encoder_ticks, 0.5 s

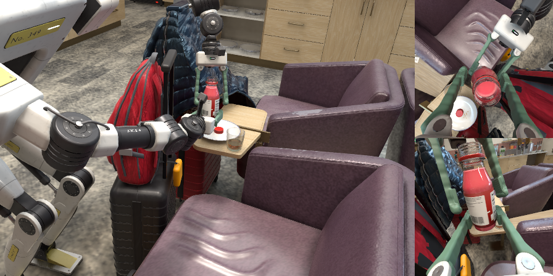R joints 101 -1 -90 64 -10 21 -125, 601 303 767, -2 98 -18, 100 3 5, 50. L joints -5 137 23 115 -24 17 -87, 600 303 816, 19 -37 -91, -89 -46 0, 82. Torso joints 243. Camera 958 -859 1361, -26 83 -49, 94 33 6
3196,2033,1019,2773,1934,2285,630,50,1987,3602,2308,3354,1778,2241,1057,82,243

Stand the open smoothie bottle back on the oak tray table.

3196,2033,1019,2774,1934,2284,630,41,1987,3602,2308,3354,1779,2241,1056,17,243
